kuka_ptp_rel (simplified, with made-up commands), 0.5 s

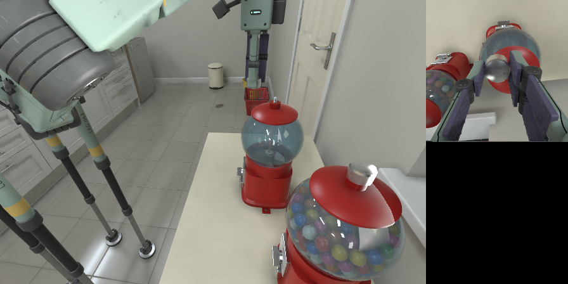R joints 26 115 -70 82 -66 112 -120, 697 175 380, -1 0 -100, -9 100 0, 30. Torso joints 602. Base. Camera 786 -268 520, -34 75 -57, 93 37 -6

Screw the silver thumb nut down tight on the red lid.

PTP_REL {A1 -7.84, A2 -1.67, A3 -4.99, A4 -9.16, A5 -4.60, A6 -1.66, A7 -4.42}
GRIP(20.6)
